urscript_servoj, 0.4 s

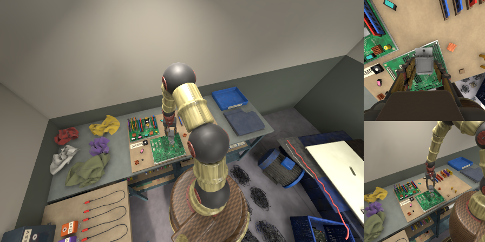R joints 16 24 39 94 0 22 25, 525 -141 114, 1 0 -100, -65 -76 0, 51. Torso joints 412. Base. Camera 37 143 1044, 46 -37 -81, -63 -78 0
servoj([0.2789, 0.4261, 0.6770, 1.6492, 0.0005, 0.3770, 0.4332])
rq_move(157)
set_torso([0.412])
set_base([0.000, 0.000, 0.0000])

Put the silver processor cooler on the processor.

servoj([0.2586, 0.3985, 0.7206, 1.7084, 0.0187, 0.3127, 0.1005])
rq_move(175)
